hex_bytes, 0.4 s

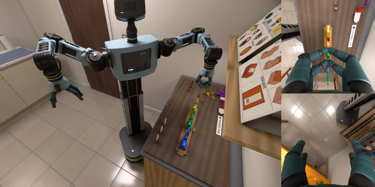R -396 456 484, 0 100 0, 93 0 37, 112, tips 19 -66 131, 19 66 131, -19 66 131, -19 -66 131. L 400 547 689, -1 100 -3, 88 0 -48, 0, tips 19 5 127, 19 -5 127, -19 -7 127, -19 4 127. Base. Camera 1725, -2 66 75, 100 3 0

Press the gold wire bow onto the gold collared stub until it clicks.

800800800800800800000800800800800800800800800800800800800800800800800800800F6E8008938428007388688007388688008D0868800800800
